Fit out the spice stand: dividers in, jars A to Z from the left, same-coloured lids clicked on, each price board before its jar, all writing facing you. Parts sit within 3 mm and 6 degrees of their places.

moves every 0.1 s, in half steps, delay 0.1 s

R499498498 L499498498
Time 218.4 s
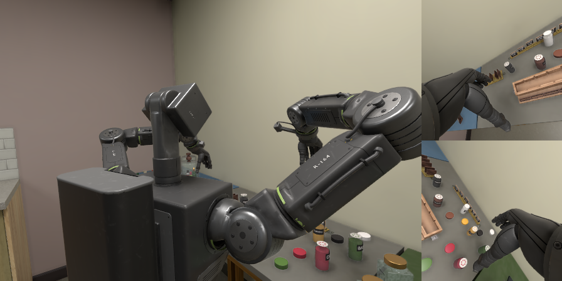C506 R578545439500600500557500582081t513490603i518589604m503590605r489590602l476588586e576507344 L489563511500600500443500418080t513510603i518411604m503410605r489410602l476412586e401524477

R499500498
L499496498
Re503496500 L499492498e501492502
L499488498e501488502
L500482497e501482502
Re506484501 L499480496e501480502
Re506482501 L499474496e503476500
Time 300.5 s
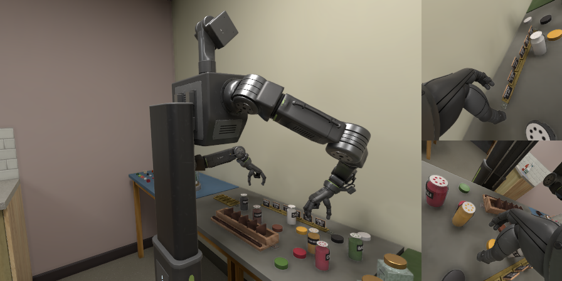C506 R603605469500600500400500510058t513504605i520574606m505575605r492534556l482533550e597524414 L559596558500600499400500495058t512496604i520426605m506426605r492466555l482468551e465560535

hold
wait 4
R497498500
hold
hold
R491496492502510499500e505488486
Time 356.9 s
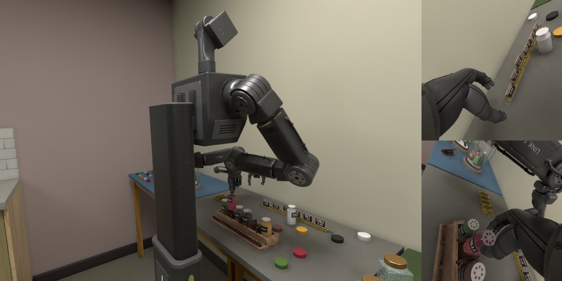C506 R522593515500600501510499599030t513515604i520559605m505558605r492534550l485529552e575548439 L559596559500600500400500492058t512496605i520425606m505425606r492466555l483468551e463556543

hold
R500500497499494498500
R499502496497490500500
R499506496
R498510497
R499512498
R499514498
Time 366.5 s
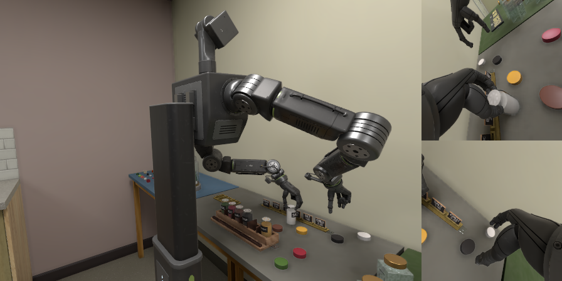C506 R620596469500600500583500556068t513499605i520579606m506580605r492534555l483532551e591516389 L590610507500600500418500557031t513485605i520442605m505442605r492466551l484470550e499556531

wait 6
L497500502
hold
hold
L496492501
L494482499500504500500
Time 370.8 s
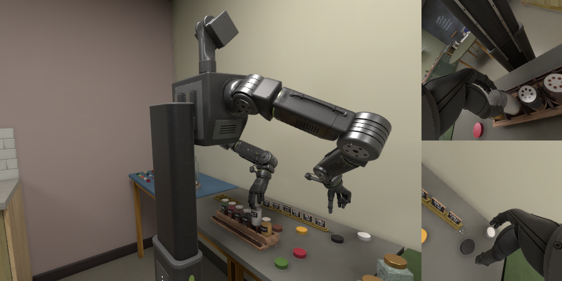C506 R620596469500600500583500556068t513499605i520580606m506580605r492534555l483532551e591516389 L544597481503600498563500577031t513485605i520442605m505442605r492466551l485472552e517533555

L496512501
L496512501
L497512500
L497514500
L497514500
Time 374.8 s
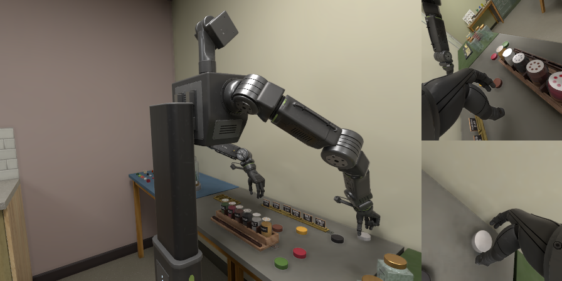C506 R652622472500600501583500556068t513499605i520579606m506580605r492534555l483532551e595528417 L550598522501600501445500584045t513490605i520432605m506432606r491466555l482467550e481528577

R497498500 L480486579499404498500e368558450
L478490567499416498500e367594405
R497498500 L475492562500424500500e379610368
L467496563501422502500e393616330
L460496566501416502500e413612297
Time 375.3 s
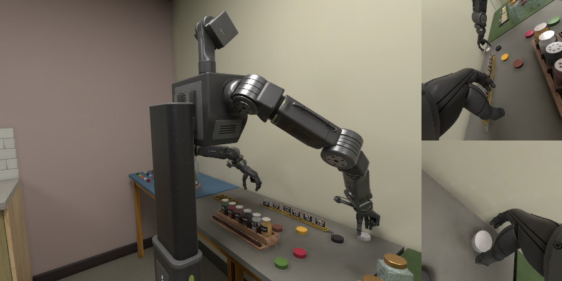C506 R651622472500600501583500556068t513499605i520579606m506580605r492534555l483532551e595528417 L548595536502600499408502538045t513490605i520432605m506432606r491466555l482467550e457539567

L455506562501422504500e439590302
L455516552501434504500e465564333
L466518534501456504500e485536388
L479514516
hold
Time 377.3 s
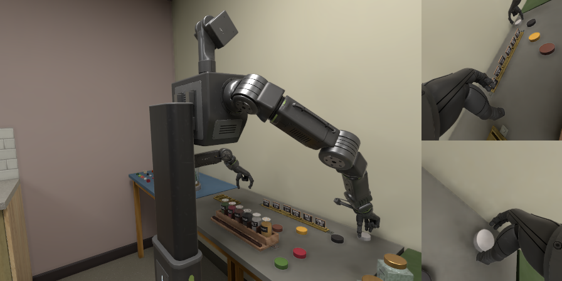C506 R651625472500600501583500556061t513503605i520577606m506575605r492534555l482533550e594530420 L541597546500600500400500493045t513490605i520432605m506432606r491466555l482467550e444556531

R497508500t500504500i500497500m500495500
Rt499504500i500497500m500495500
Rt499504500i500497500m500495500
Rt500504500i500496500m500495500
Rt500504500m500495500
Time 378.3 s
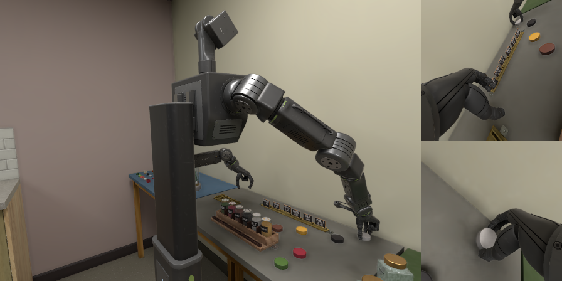C506 R651627472500600501583500556044t513509605i520566606m505566605r492534555l482533550e593531422 L541597546500600500400500493045t513490605i520432605m506432606r491466555l482467550e444556531

Ri500494500
Ri500499500m500499500
Rt501510499i500496499m500495499r500500499l500500499
Rt501521497i499492498m500491498r500500498l500500498
Rt502526495i499488497m499489497
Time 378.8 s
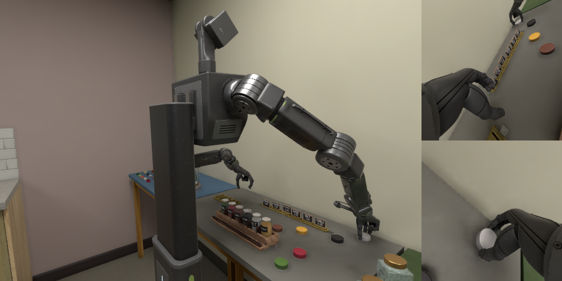C506 R651627472500600501583500556041t513510604i520563606m506564605r492534555l482533550e593531422 L541597546500600500400500493045t513490605i520432605m506432606r491466555l482467550e444556531

Ri499488497r500500497l501500498
Rt502525495i499485497m499487497l501501498
Rr500500498
Rr500500498l500500498
hold
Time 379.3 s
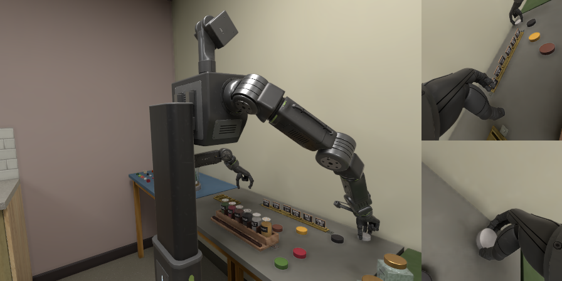C506 R651627472500600501583500556038t512511605i520561605m505562605r492534551l482533546e593531422 L541597546500600500400500493045t513490605i520432605m506432606r491466555l482467550e444556531

Rt502526494i498487497m500489496r500500498l500500498
hold
hold
R497492500r500501498l500501498
R492482499500498500500
R468470502500496500500
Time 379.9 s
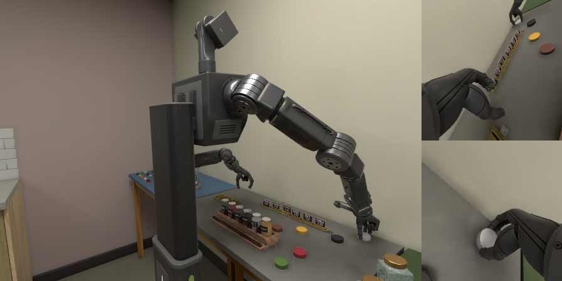C506 R651627472500600501583500556038t512511605i520562605m505562605r492534548l482534544e593531422 L541597546500600500400500493045t513490605i520432605m506432606r491466555l482467550e444556531

R441460505500492500500
R403456509500486500500
R375452511500482500500r500501499l500501500
R353452512502480499500e483488412
R344452514502478499500
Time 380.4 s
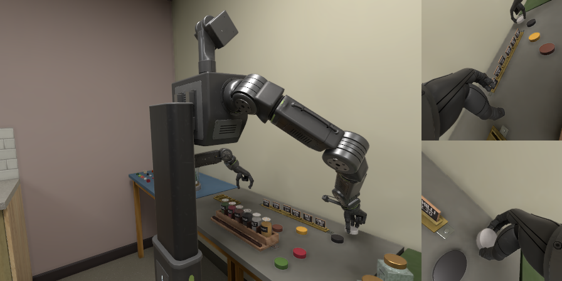C506 R636620474500600500579500562038t512511605i520562605m505562605r492535547l482535543e592529408 L541597546500600500400500493045t513490605i520432605m506432606r491466555l482467550e444556531

R338454516502478499500
R335456515501476502500
R335456515501476502500
R335456515500476503500
R336456513500478503500
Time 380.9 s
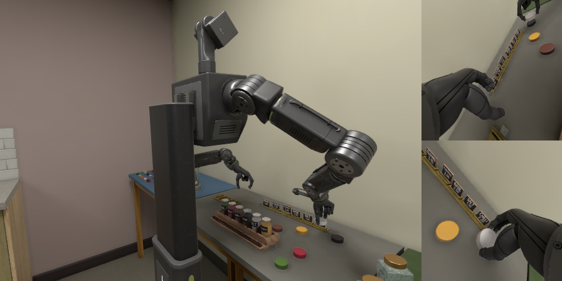C506 R606611477501600501568499573038t512511605i520562605m505562605r492535547l482535543e588528395 L541597546500600500400500493045t513490605i520432605m506432606r491466555l482467550e444556532

R334458514498478501500e483514491
R334458514500476500500e483520498
R337458514500476500500e480526507
R337458514501476502500e477536513
R340458514500478503500e473544521
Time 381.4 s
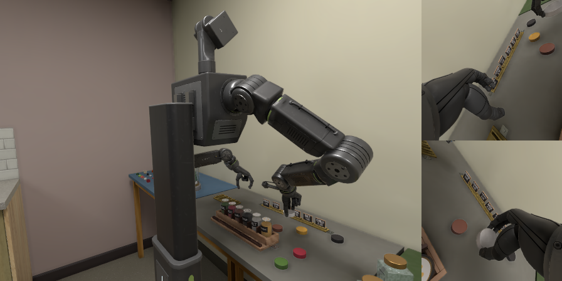C506 R574602480501600500556499583038t512511605i520562605m505562605r492535547l482535543e584531393 L541597546500600500400500493045t513490605i520432605m506432606r491466555l482467550e444556532

R347460514500478503500e468550527
R360466511498480501500e466550531
R395486507500486500500e469542526
R431506505500490500500
R464514502
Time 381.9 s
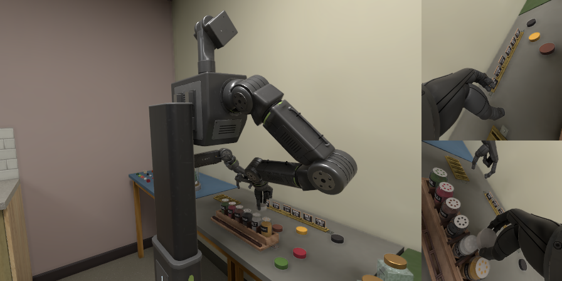C506 R547596482500600500545500589038t512511605i520562605m505562605r492535547l482535543e578540398 L540597547500600500400500493045t513490605i520432605m506432606r491466555l482467550e445556532

R483512501
hold
hold
hold
hold
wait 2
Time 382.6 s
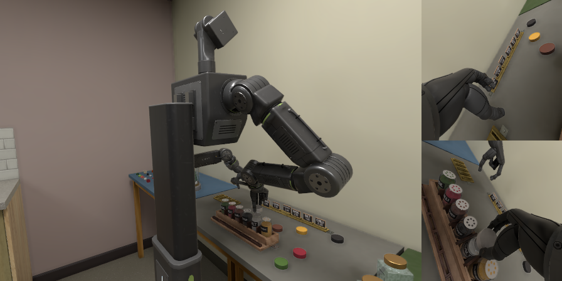C506 R544598483500600500544500590038t512511605i520562605m505562605r492535547l482535543e576542399 L541597547500600500400500493045t513490605i520432605m506432606r491466555l482467550e445556532

R500500497
hold
hold
R499500498
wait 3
R496502498500500503500
R496504498
R498508497
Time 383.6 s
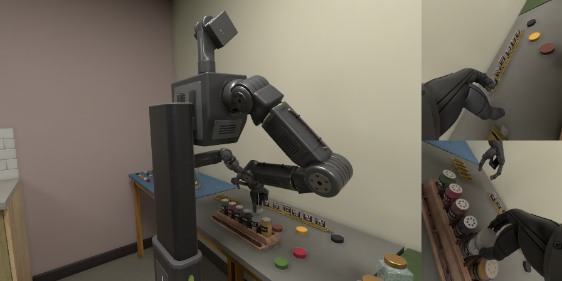C506 R544599482500600500544500590038t512511605i520562605m505562605r492535547l482535543e576542399 L541597547500600500400500493045t513490605i520432605m506432606r491466555l482467550e445556532

R499512498
R499514498
R497514500
R497514500
R499512498
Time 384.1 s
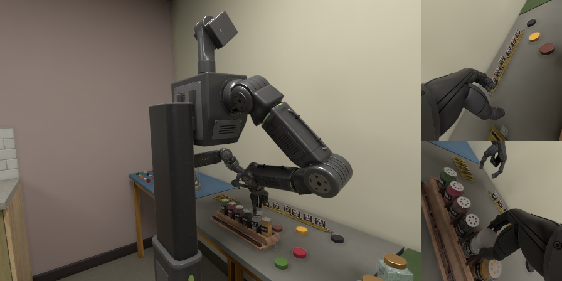C506 R544601482499600500544501590038t512511605i520562605m505562605r492535547l482535543e576543399 L541597546500600500400500493045t513490605i520432605m506432606r491466555l482467550e445556532

R499512498
R499512498
R499514498
R498512501
hold
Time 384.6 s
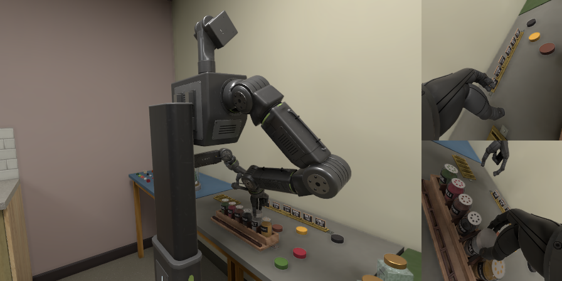C506 R544604482499600500544501590038t512511605i520562605m505562605r492535547l482535543e575543399 L541597546500600500400500493045t513490605i520432605m506432606r491466555l482467550e445556532

hold
R499500498
hold
hold
R499506498t502532491i498483495m500486495r499501500
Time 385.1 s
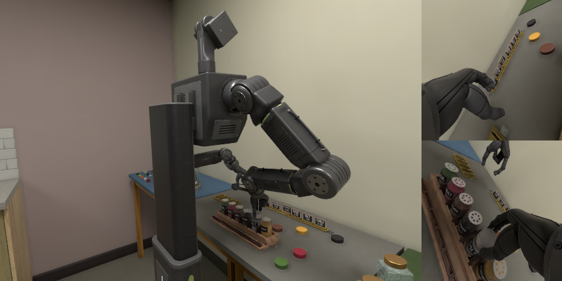C506 R544604482499600500544500590038t512511605i520562605m505562605r492535547l482535543e575543399 L541597547500600500400500493045t513490605i520432605m506432606r491466555l482467550e445556532

R499512498t503534490i498482495m500485495
R499516498
R499516498
R499518498
R499518498
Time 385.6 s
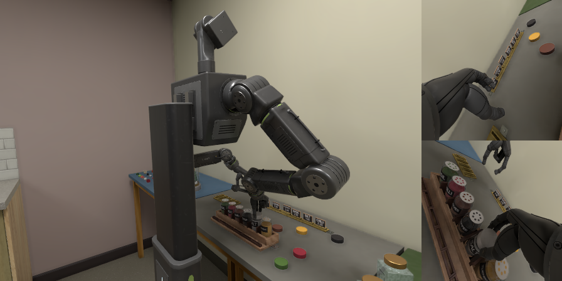C506 R544606482499600500544500590038t512511604i519561605m505562605r491536547l482535543e574544399 L540597546500600500400500493045t513490605i520432605m506432606r491466555l482467550e445556532

R499518498
hold
R500514497
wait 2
R500506497t501518497i500492498m500492498
R500500497t500501500i500500501m500499500
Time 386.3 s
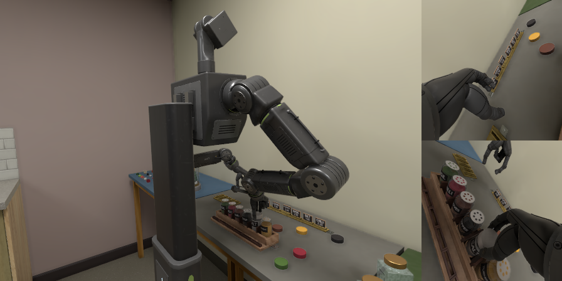C506 R544607483499600501544500590037t512511604i519560605m505562604r491536547l481535543e574544399 L540597546500600500400500493045t513490605i520432605m506432606r491466555l482467550e444556532

R500498497t500499500i500501500m500501500
Rt500499500i499502500m500502500 L499498498
Rt500499500i499502500m500502500
R498498497t500498500i500503500m500503500
R499488498t500494500i500509500m500508501r500499503l500498502
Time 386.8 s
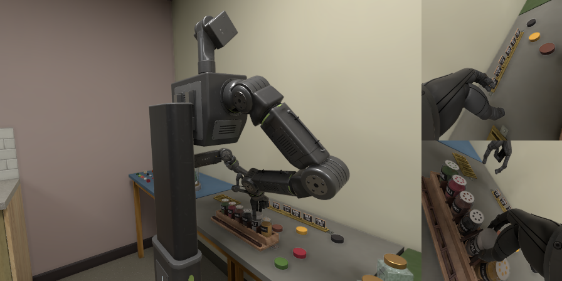C506 R544606482499600500544500590043t512508604i519563605m505564604r491536547l481535543e574544399 L540597546500600500400500493045t513490605i520432605m506432606r491466555l482467550e444556532

R499476498t500496500l500499502
R501468502t501499500i501507500r500499506l501498504e512492503
R502466506r500499504e513492507
R509474518m500501500r500500503l500500501
R514484532t500501500r500500502l500500501
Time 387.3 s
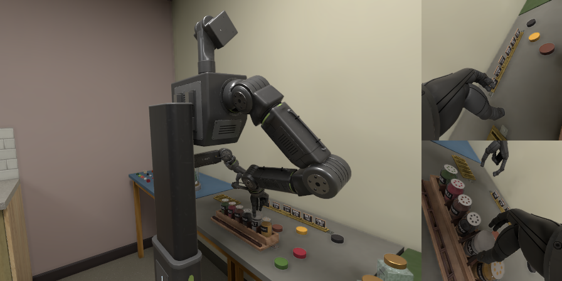C506 R544602483499600500544500590055t512504604i520572605m505572605r491534552l482533547e575543399 L540596546500600500400500493045t513490605i520432605m506432606r491466555l482467550e444556531

R518500537t500501500m500501500l500500501
R517512532r500500502
R511522521l500500501
R504524512l500500501
R501524504r500499501l501500501
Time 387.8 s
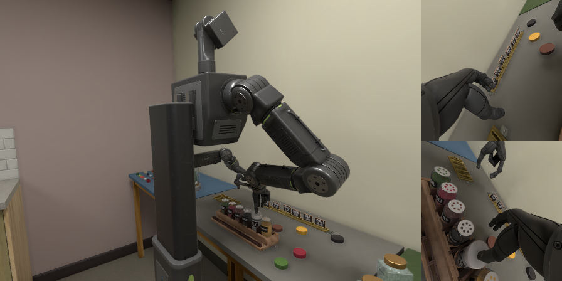C506 R548602489499600500544501590054t513505604i520573605m505573605r491534555l482533548e577544403 L540597546500600500400500493045t513490605i520432605m506432606r491466555l482467550e444556531

R499526498l501500501
R500526497t501504501
R502522496t501505501l500500501
R502514496t502506501
R501504494
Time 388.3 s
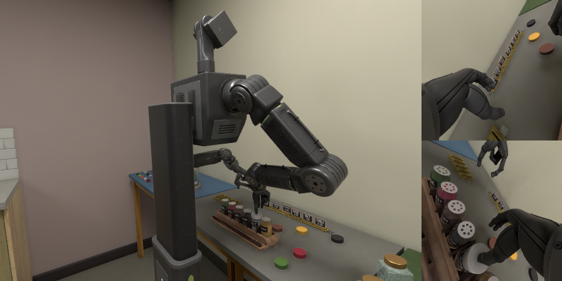C506 R547603490497600498543503590058t511502604i520573605m505573605r491534556l482533549e577544405 L540596546500600500400500493045t513490605i520432605m506432606r491466555l482467550e444556531

R501494494t503507501
R501486494t502508501
R500486497
Rt500502500
Rt499498500
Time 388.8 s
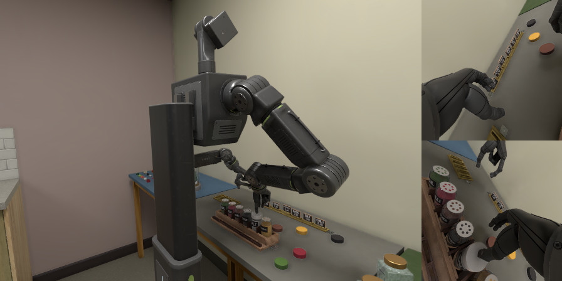C506 R548602489498600499544501590051t514509605i520573605m505573605r491533556l482533550e577544404 L540597546500600500400500493045t513490605i520432605m506432606r491466555l482467550e444556531

Rt499496500
hold
hold
R512488496500502500500t500496500i500504500m500504500e513488497
R531480491500504500500t500493500i500507500m500507500 L499500498
R567486482500508500500
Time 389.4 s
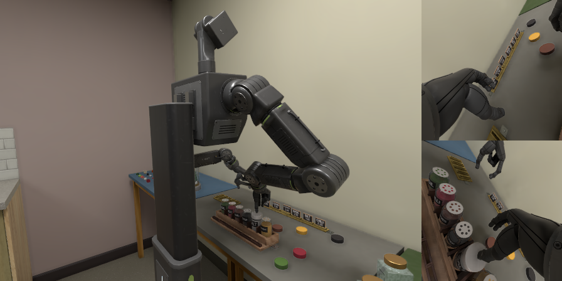C506 R548601489499600500544501590055t513506605i520573605m505573605r491533556l482533550e577544404 L540596546500600500400500493045t513490605i520432605m506432606r491466555l482467550e444556531

R599502472500510500500
R628522463500512500500
R645532459502514499500
R653540456502516499500e528446464
R656540456500516497500
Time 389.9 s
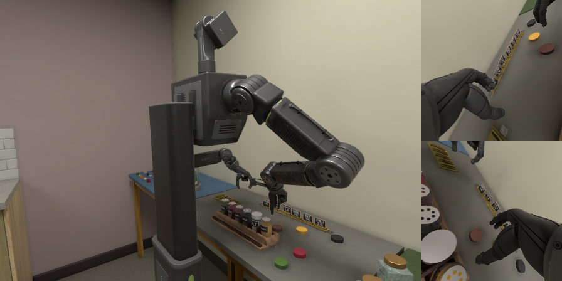C506 R567602484499600500549501587067t513499605i520579605m505579605r491533556l482533550e583535396 L541597546500600500400500493045t513490605i520432605m506432606r491466555l482467550e444556531

R656542456499516498500
R656542456499516498500
R656542456500516497500
R653542456500516497500
R645542459500516497500
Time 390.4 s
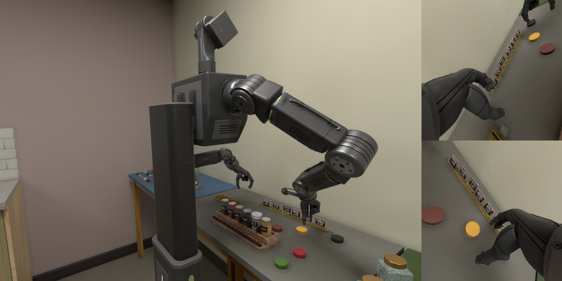C506 R598611476499600500558501581067t513499605i520579605m505579605r491533556l482533550e587527393 L541597546500600500400500493045t513490605i520432605m506432606r491466555l482467550e444556531

R630542463500514500500
R596544474500510500500
R558544483
R525532493500504497500
hold
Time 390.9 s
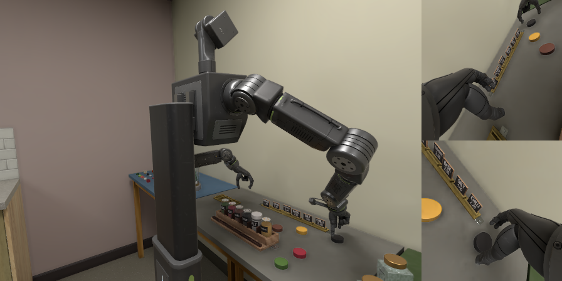C506 R621620469499600500565501576067t513499605i520579605m505579605r491533556l482533550e590527397 L541597546500600500400500493045t513490605i520432605m506432606r491466555l482467550e444556531

hold
R499500498
hold
hold
R497510500t500503500i500495500m500495500
R497522500
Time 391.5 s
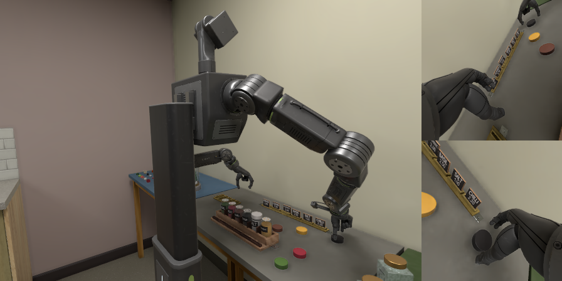C506 R623622469500600500566500575067t513499605i520579605m505579605r491533556l482533550e589529398 L541597546500600500400500493045t513490605i520432605m506432606r491466555l482467550e444556531

R497528500m500495500e499514518
R497526500t500502500i500495500m500495500e499512518
Rt500502500i500495500m500495500e500508513
R497510500i500495500m500495500
Rt500502500i500495500m500495500
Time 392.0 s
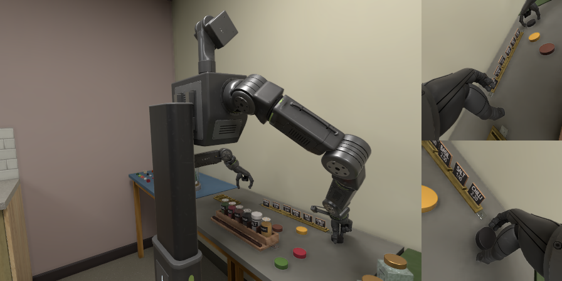C506 R623627469500600500566500575056t513503605i520572605m505572605r491533556l482533550e588531401 L541597546500600500400500493045t513490605i520432605m506432606r491466555l482467550e444556531

Ri500495500m500495500
Rt500502500i500495500m500495500
Rt500502500i500495500m500495500
Ri500495500m500495500
Rt500502500i500495500m500495500
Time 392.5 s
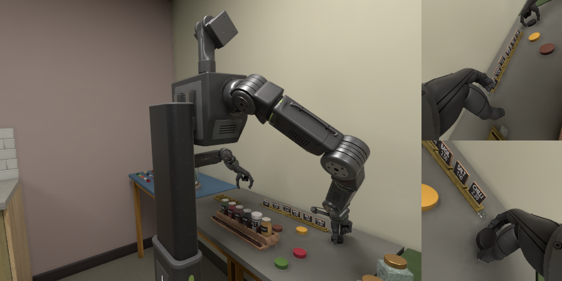C506 R623628469500600500566500575046t513505605i520565605m505564605r491533556l482533550e588532401 L540597546500600500400500493045t513490605i520432605m506432606r491466555l482467550e444556531

Rt500503500i500495500m500495500
Rt500499500i500494500m500495500
Rt500503499i500498499m500498499
Rt500513499i499495499m500495498r500500498l501500499
Rt501525497i499492498m500492497l501500498
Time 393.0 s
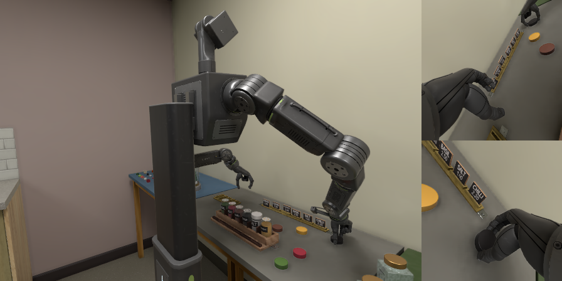C506 R623628469500600500566500575041t513504605i520559606m505559606r491533556l482533550e588532401 L541597546500600500400500493045t513490605i520432605m506432606r491466555l482467550e444556531

Rt501525496i498490497m500490496r500500497
Rt502526495i498486496m500487495l501500498
Ri498485496m500486495r500500498l500500498
R499496498r500500498
R499490498r500500498l500500498
R496482501
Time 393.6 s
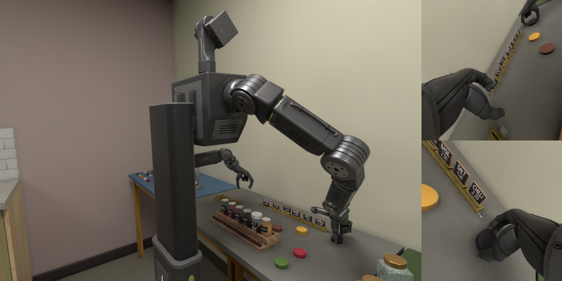C506 R623627469500600500566500575038t513508604i520558605m505558605r491533552l482533547e588532401 L541597546500600500400500493045t513490605i520432605m506432606r491466555l482467550e444556531

R475468507500498500500i498487497m499488496r500500498l500501498
R448456515500494500500
R411450523500492500500r500501498l500501498
R382446533500490500500
R362444537500488500500
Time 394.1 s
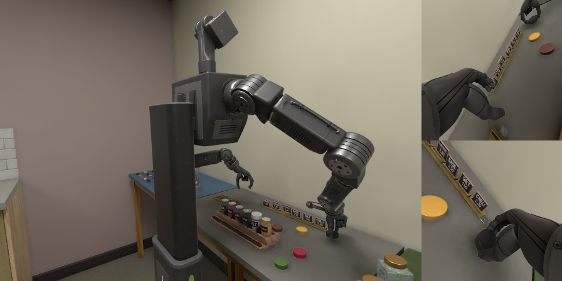C506 R617622471500600500564500577038t513508604i520558606m505558605r492533549l482534544e588529397 L541597546500600500400500493045t513490605i520432605m506432606r491466555l482467550e444556531

R353444542500488500500t502526496i498486496m500487496r500501499l500501499
R350444542500486500500e488512494
R349444543501486502500e489518506
R350444542501486502500
R350444542501486502500t502527495r500501499
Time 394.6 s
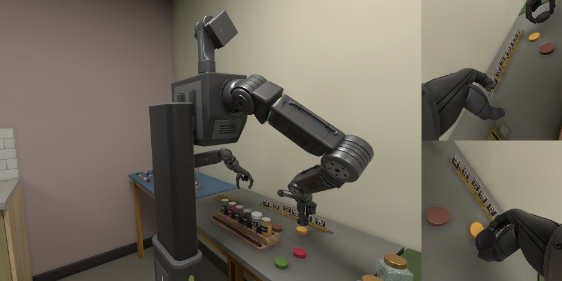C506 R589611479501600500557500582038t513507604i520558606m505558606r492535548l481535543e585531394 L540597546500600500400500493045t513490605i520432605m506432606r491466555l482467550e444556531

R350444542500488500500
R350444542500488500500
R350444542500488500500e470556553
R352446540501486502500e465558562
R361458539500488503500e460558566
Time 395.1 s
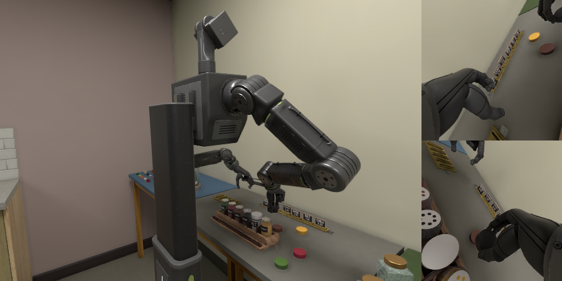C506 R560600487501600500550500586038t513507604i520558606m505558606r492536547l481535543e580540400 L540597546500600500400500493045t513490605i520432605m506432606r491466555l482467550e444556531

R376474535498488501500e453556564
R410498524500492500500e460542546
R444520513
R474524505
R490518500
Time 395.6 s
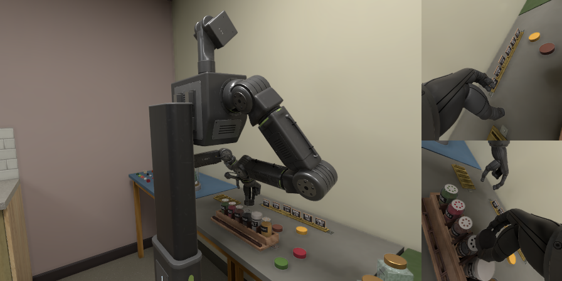C506 R538596493500600500544500590038t513507604i520558606m505558606r492536547l481535543e572549410 L540597547500600500400500493045t513490605i520432605m506432606r491466555l482467550e444556531

hold
hold
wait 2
R497500500
R496502498501500502500
R494504499
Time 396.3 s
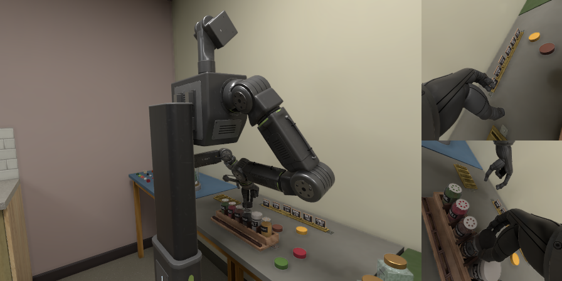C506 R537598494500600500544500590038t513507604i520558606m505558606r492536547l481535543e571550411 L540597546500600500400500493045t513490605i520432605m506432606r491466555l482467550e444556531

R496508498
R497512500
R499514498
R499514498
R499514498
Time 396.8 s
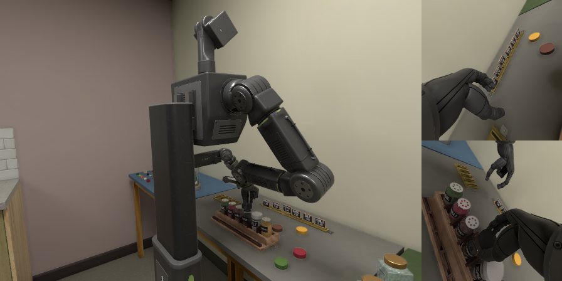C506 R536600494499600501544500590038t513507604i520558606m505558606r492536547l481535543e571550410 L540597546500600500400500493045t513490605i520432605m506432606r491466555l482467550e444556531

R499514498
R499514498
R499514498
R499514498
R499514498
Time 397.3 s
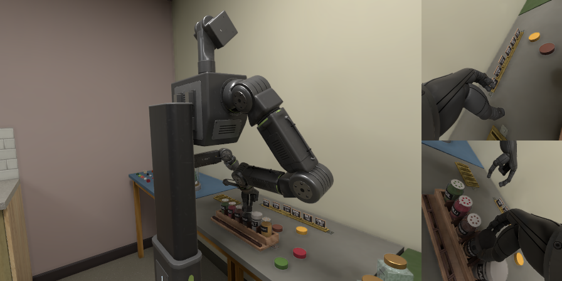C506 R536603494499600501544500590038t513507604i520558606m505558606r492536547l481535543e570551410 L540597546500600500400500493045t513490605i520432605m506432606r491466555l482467550e444556531

R499514498
R499512498
hold
hold
hold
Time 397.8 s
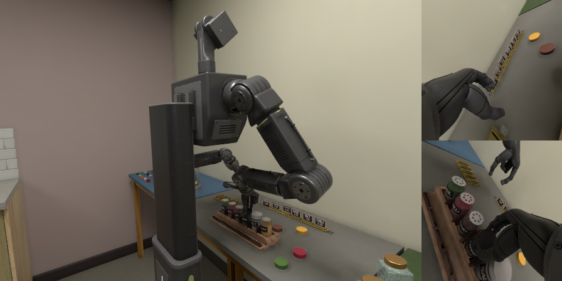C506 R537606494499600501544500590038t513507604i520558606m505558606r492536547l481535543e569551410 L540597546500600500400500493045t513490605i520432605m506432606r491466555l482467550e444556531

Rt502520498i498489497m500490496
R499498498t501507500i499496499m500496499
Rt500499500i500501500m500501500
Rt500499500i500502500m500502500
Rt500499500i500502500m500502500
R497498500t500498500i500502500m500502500
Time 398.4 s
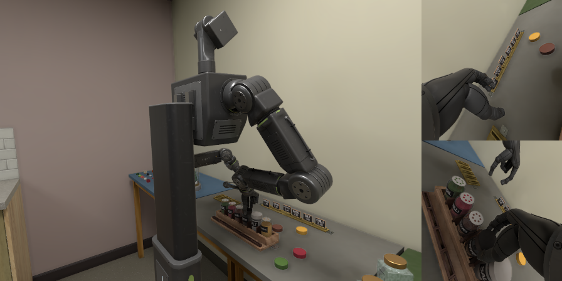C506 R537606494499600501544500590042t513505604i520560606m505559606r492536547l481535543e569551410 L540597546500600500400500493045t513490605i520432605m506432606r491466555l482467550e444556531

R497490500t500496500i500507500m500507500r500500501l500499501
R497482500t500495500i500512500m500513500r500498503
R500474500t500498500r500499505l501498504
R504470505t500502500m500507499r500499503
R508474517t500505500r500500502l501499505e515496519
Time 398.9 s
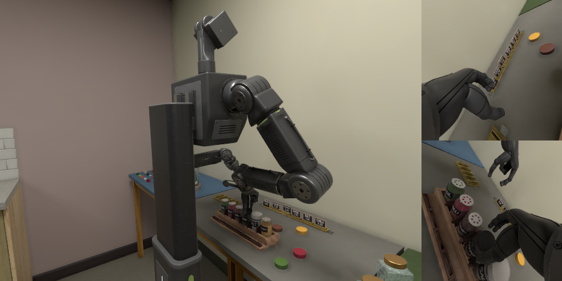C506 R536604494499600501544500590058t513501604i520571606m505571606r492534550l482534544e569551410 L540597546500600500400500493045t513490605i520432605m506432606r491466555l482467550e444556531

R513484527r500500502
R514500532l500500503
R515512529r500500502
R509520518r500500502
R504524509
